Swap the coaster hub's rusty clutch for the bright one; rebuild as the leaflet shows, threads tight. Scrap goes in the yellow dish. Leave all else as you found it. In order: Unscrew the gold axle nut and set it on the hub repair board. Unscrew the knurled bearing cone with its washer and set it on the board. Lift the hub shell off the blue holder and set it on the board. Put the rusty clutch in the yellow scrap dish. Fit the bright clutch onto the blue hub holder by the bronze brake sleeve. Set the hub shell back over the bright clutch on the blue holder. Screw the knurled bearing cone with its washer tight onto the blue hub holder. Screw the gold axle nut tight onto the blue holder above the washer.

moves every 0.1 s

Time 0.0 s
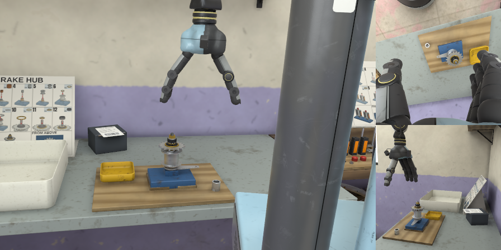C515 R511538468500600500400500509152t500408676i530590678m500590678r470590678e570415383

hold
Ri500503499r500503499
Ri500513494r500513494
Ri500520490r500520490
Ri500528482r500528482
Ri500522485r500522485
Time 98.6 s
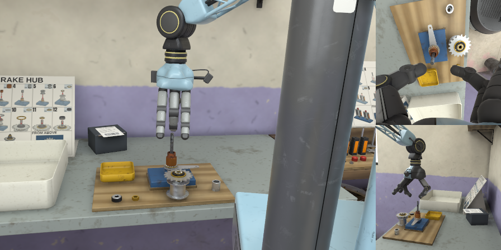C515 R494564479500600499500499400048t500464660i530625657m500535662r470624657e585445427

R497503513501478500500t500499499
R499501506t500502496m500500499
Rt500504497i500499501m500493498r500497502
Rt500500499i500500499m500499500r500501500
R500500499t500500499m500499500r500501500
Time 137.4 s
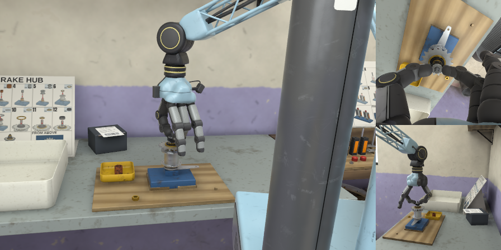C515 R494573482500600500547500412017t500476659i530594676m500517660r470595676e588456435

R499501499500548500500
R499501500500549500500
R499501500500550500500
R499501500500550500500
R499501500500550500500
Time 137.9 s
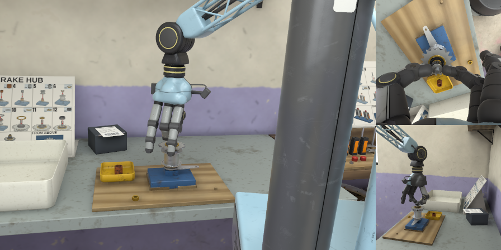C515 R493573482500600500471500404017t500476658i530594676m500517660r470595676e579447429

R499501501500550499500e481488490
R499501501500550499500
R499501501500550500500
R499501501500550500500
R500501501500550500500
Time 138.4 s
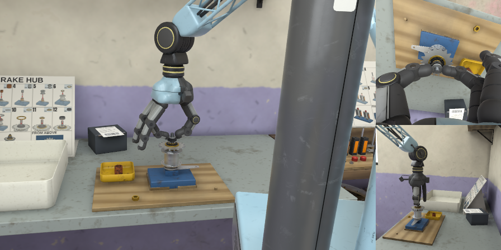C515 R492573482500600500404500471017t500476659i530594676m500517660r470595676e570441423

R500501501500550500500
R500501501500550500500
R500501501500550500500
R501501501500550500500
R501501501500550499500
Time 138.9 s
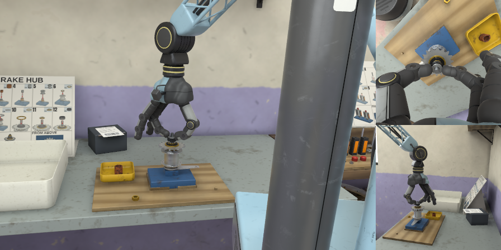C515 R492573483500600500417500556017t500476659i530594676m500517660r470595676e560437416

R501501501500550499500
R501501501500550500500e484496491
R501501500500550500500
R501501500500550500500
R501501500500550499500
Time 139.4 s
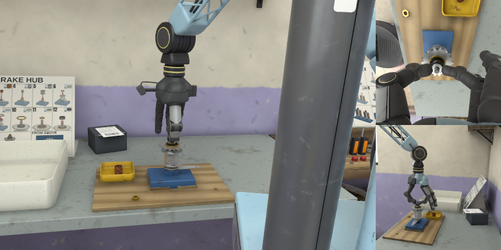C515 R493573483500600500492500600017t500476659i530594676m500517660r470595676e551434411

R501501500500550499500
R501501499500550500500
R501501499500550500500
R501501499500550500500
R501501499500549499500
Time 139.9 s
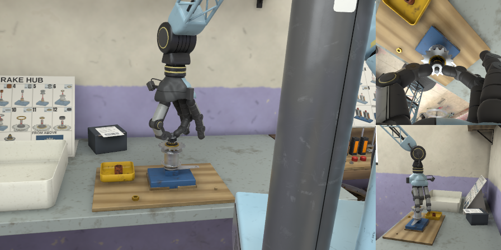C515 R494573483500600500573500569017t500476659i530594676m500517660r470595676e542433405

R501501499500549499500e485500492
R500501499500550500500
R500501499500550500500
R500501498500550500500
R500501498499550499500
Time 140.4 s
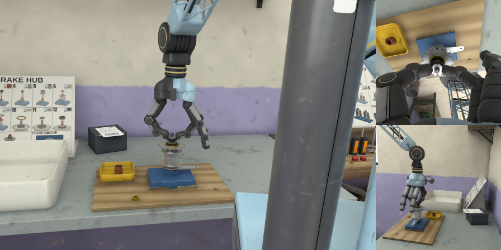C515 R494573483500600500599500487017t500476659i530594676m500517660r470595676e534433400

R500501499499550499500
R499501499500550499500
R499501499500538500500
R500501499500518500500
R500501500500504500500
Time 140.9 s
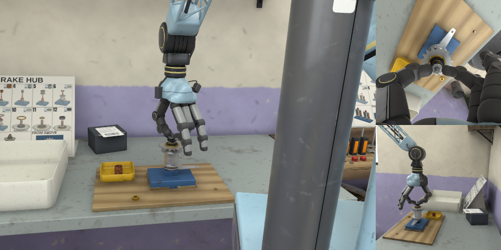C515 R494573482500600500567500426017t500476658i530594676m500517660r470595676e526434396

hold
Rm500488495
Rt500504498m500494498
Rt500499500m500499500
R499501500m500501500
R499501501500498500500t500499500
R499501501500486500500t500498500m500502500
R500500501500467500500t500497500m500502500
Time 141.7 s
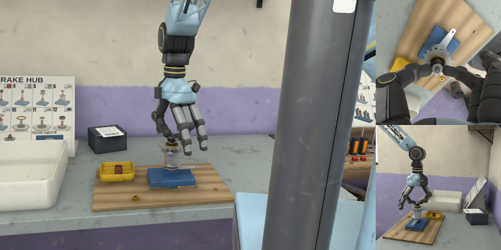C515 R493573482500600500568500427019t500476658i530594676m500518660r470595676e526434396

R501500501500454500500t500494500i500504498m500507500r500504498
R500500501500449501500t500497500i500515492m500508500r500516492
R500500501500449501500t500499500i500517491r500517491
R500499501500450500500t500501500i500521487m500502500r500516490
R500499500500450500500i500517488r500514490
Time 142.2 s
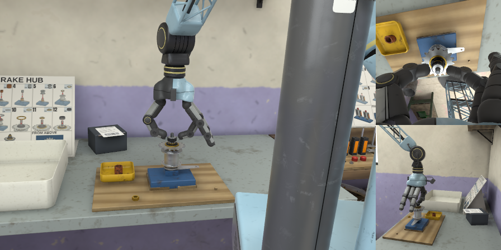C515 R493573483500600500600500509031t500472658i530611667m500526660r470611668e535433401

R500500500500450501500i500512491r500513490
R500500500500450501500t500501500i500507494m500499500r500510492e522500511
R500500500500451500500
R500500500500451500500i500502498
R500500500500450500500r500501499
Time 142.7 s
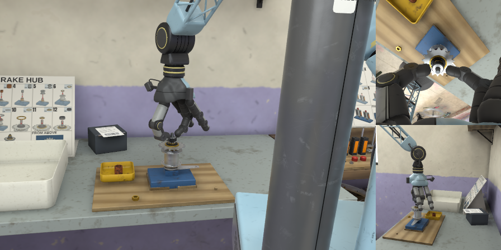C515 R493573483501600500556499583029t500473658i530624658m500525660r470624658e544433406

R500500500500450501500
R500500500499450501500
R500500500499451500500
R500499500500451500500
R499499499500450501500
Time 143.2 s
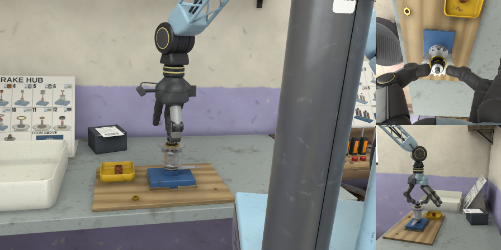C515 R493573483500600500479500598029t500473658i530624657m500525660r470624657e552435412

R500500499500450501500
R500501500500450500500e521507513
R500500500500450500500
R500499500500451500500
R501500499500451500500
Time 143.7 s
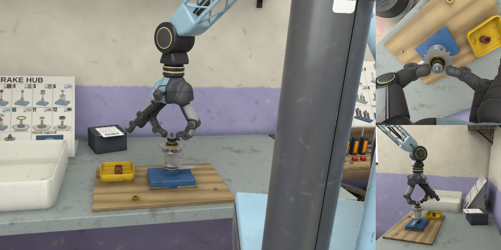C515 R493573483500600500407500537029t500473658i530624657m500525660r470625657e562438418

R500500499500450500500
R500500500500450500500
R500500500499451500500
R500500499499451500500
R501499500500450501500
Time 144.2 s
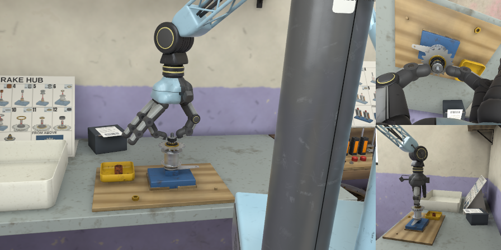C515 R493573482500600500413500451029t500473658i530624657m500525660r470625657e571442424

R501500500500450501500e523514514
R501500500500450500500
R500501500500451500500
R500500499500451500500
R501499500500451500500
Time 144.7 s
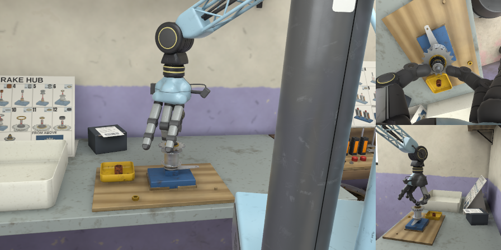C515 R493573482500600500483500401029t500473658i530624657m500525660r470625657e582450431

R501500501500451500500
R500500500500452500500e518520513
R500500500500453500500
R500500500500458500500
R501500500500475500500
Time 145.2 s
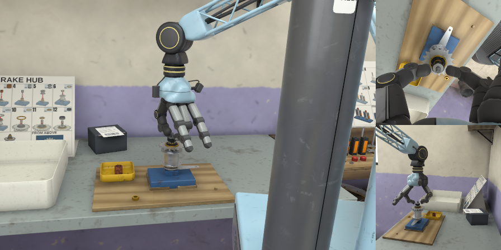C515 R493573483500600500562500421029t500473658i530624657m500525660r470625657e590459437

R500500500
hold
hold
Rt500502500m500498500
Rt500505500m500495500
R500500499500501500500
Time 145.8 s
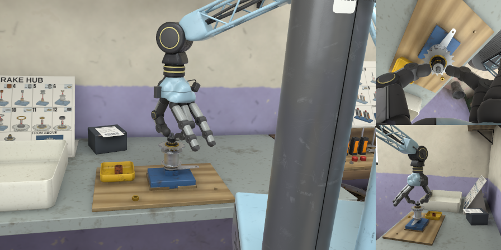C515 R493573483500600500567500426026t500474658i530624657m500523660r470625657e590459438

Rt500504500m500495500
R501500499t500503500m500495500
R501500500500501500500t500503500m500495500
Rt500499499m500495500
R501500500500504500500t500501498i500500501m500497498r500499501
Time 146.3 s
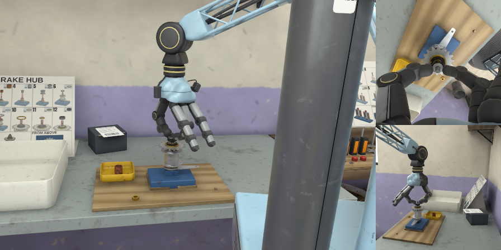C515 R493573482500600500566500425017t500478659i530624657m500518661r470625657e590459437

R500500499500519500500t500504497i500495504m500493496r500495504
R499500500500536500500t500507496i500493506m500490494r500493506
R499500500500546500500i500490509m500489494r500493506e486484490
R499500500500548500500t500508496i500493505m500488494r500492506
R499500500500549500500i500495504r500492506
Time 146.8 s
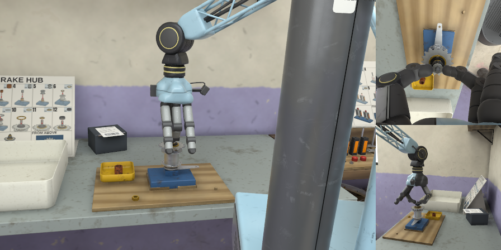C515 R493573482500600500513500401018t500477658i530613666m500518660r470617664e585453433

R499500500500549500500i500494504r500492506
R499500500500549500500i500493504r500492505
R499500500500550500500i500495503r500492505
R499500500500550500500i500495503e482487489
R500500500500550500500i500494503r500493504
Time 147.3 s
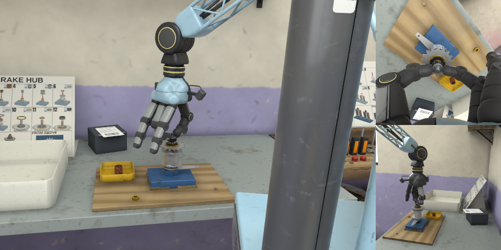C515 R493573482500600500431500427017t500477658i530605671m500518660r470605671e575445426

R500500501500550500500
R500500501500549499500
R500500501500549499500i500496502r500497501
R500500501500550500500
R500500501500550500500i500496501r500497501
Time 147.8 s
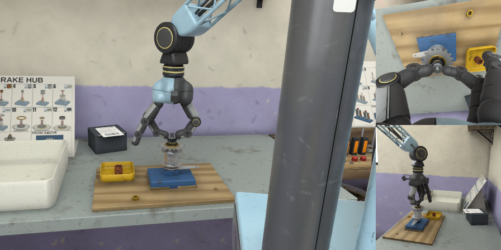C515 R493573483500600500400500498017t500477658i530599675m500518660r470599675e565439420

R500500500500550500500r500496501e484493490
R501500500500550500500
R501500500500550500500
R501500500500549499500
R501500500500549499500
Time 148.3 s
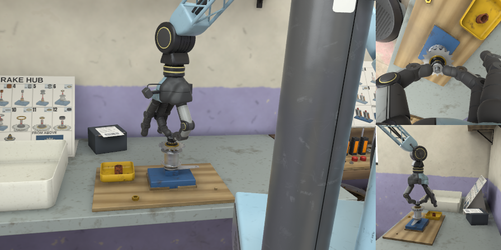C515 R493573483500600500443500582017t500477658i530595676m500518660r470594676e556436414

R501500500500550500500
R501500500500550500500
R501500500500550500500
R501500499500550499500
R501500499500550499500
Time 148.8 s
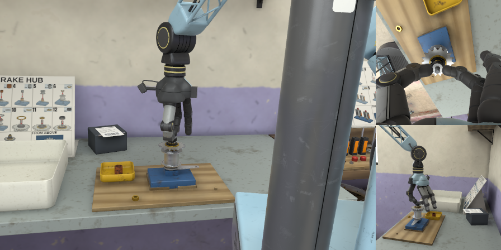C515 R493573483500600500520500598017t500477658i530595675m500518660r470595676e547433408

R501500499500549499500
R501500499500549500500
R501500499500550500500t500508497i500499501m500487493e486499492
R501500499500550499500
R500500499500550499500
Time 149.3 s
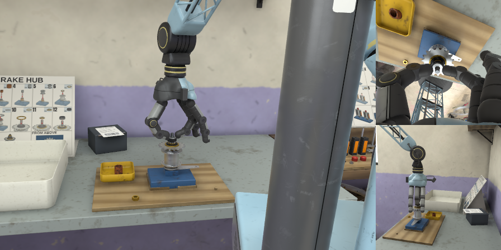C515 R494573483500600500592500539017t500477658i530595676m500517660r470595676e539433403

R500500499500550499500
R500500499500550500500
R500500499500549500500
R500500499500549499500
R500500499500549499500
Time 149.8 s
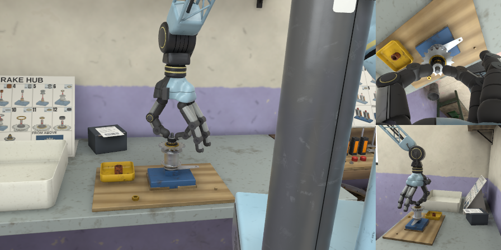C515 R493573482499600500588500453017t500477659i530594676m500518661r470595676e530433398

R500500499500538499500
R500500499500519500500
hold
hold
hold
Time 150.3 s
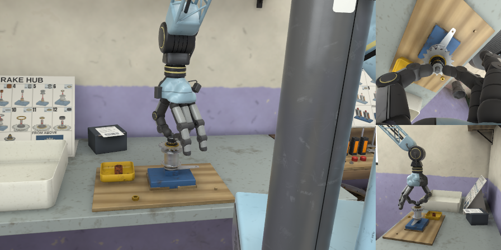C515 R493573482500600500567501426017t500477659i530594676m500518661r470595676e526434396

R500500500
Rt500503499m500494497
Rt500499500m500499500
R499500501500499500500m500501500
R499500501500495500500t500499500
R499500501500479500500t500498500m500502500
R500500500500462500500t500498500i500502499m500502500r500502499
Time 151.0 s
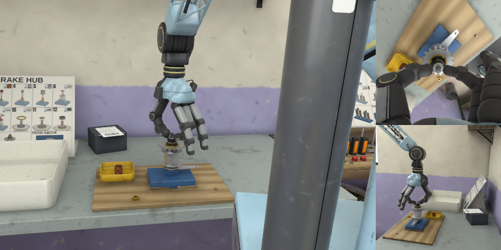C515 R493573482500600500580500440020t500476659i530594676m500520661r470595676e527434397

R501500501500452500500t500494500i500506497m500507500r500506498
R501500500500450500500t500496499i500516491m500507499r500515492e521498511
R500500500500450500500t500498499i500520488m500505499r500517491
R500499500500450501500i500520488m500501499r500516490
R500499500500450501500i500515489m500499500r500514490
